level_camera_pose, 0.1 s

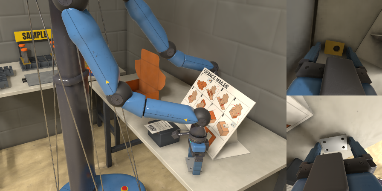R 230 713 813, 0 100 0, 1 0 -100, 94. L 455 709 1333, 17 95 -27, -85 0 -53, 86. Base. Camera 725, 1 44 90, 100 -3 0
R557678453500600500501500400094 L614677583517595473415500447086 B500500500

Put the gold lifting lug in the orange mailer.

hold
